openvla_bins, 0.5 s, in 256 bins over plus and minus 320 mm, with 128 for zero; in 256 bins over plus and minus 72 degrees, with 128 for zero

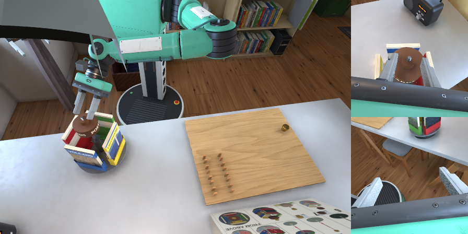R -640 -320 872, 67 73 12, -62 64 -45, 110. L -303 -13 630, -34 94 6, -91 -34 23, 44. Base. Camera 790, 3 -59 -80

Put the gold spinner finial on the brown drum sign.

128 128 128 128 128 128 255 162 111 129 136 127 124 116 128 128 128
